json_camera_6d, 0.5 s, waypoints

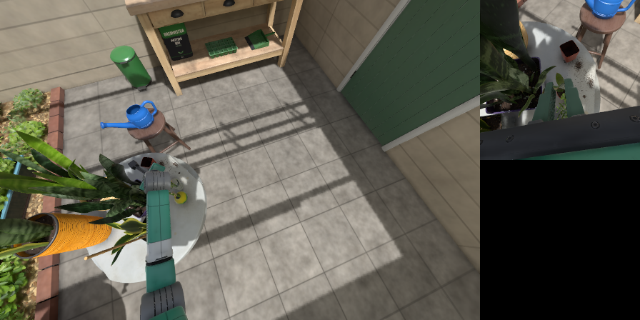R -408 64 723, -58 -5 82, 39 -89 22, 16. Camera 1516, 0 -36 -93
{"arm": {"position": [-0.408, 0.064, 0.723], "rotation": [-0.717, -0.448, -0.533, 0.392, -0.893, 0.223], "gripper": 0.016}}

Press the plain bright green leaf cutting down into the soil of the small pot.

{"arm": {"position": [-0.408, 0.065, 0.724], "rotation": [-0.717, -0.451, -0.531, 0.392, -0.891, 0.228], "gripper": 0.025}}
